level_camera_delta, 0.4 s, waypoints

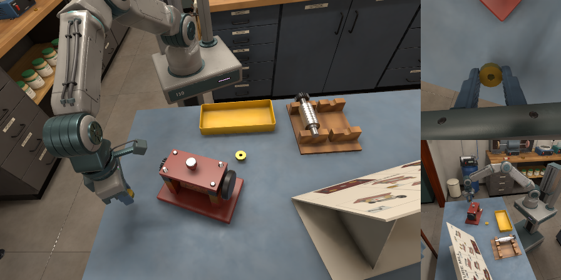R -268 489 245, -1 100 -1, 43 0 -90, 27. Camera 548, -10 77 63, 99 12 0

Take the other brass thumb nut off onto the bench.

R495522500500504500494
